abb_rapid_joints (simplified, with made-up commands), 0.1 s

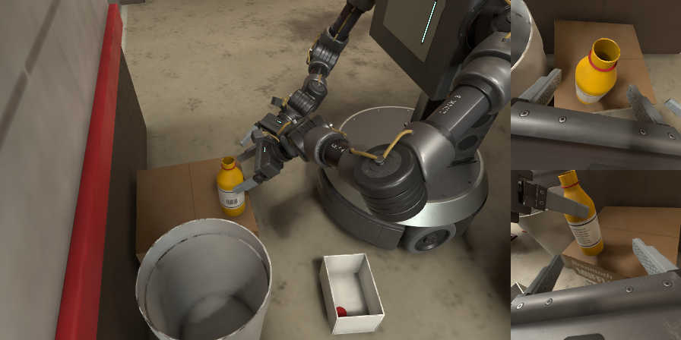R joints 17 20 -65 104 21 -31 -158, 515 7 357, 79 53 -31, 56 -83 0, 110. L joints 70 32 -104 110 -23 -60 -65, 587 114 393, 74 -21 -64, -27 -96 0, 104. Torso joints 284. Camera 675 772 1093, -13 -68 -72, -98 21 -2
T_ROB_R: MoveAbsJ [16.7,20.1,-64.5,104.2,21.3,-31.4,-158.1], v10, fine, tool0;
T_ROB_R: g_MoveTo 110.0;
T_ROB_L: MoveAbsJ [70.4,31.8,-103.5,109.5,-23.3,-60.1,-65.3], v10, fine, tool0;
T_ROB_L: g_MoveTo 104.0;
Set_torso [283.8];

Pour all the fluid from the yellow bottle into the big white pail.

T_ROB_L: MoveAbsJ [69.7,29.5,-105.3,103.0,-17.7,-56.5,-69.4], v300, fine, tool0;
T_ROB_L: g_MoveTo 91.9;
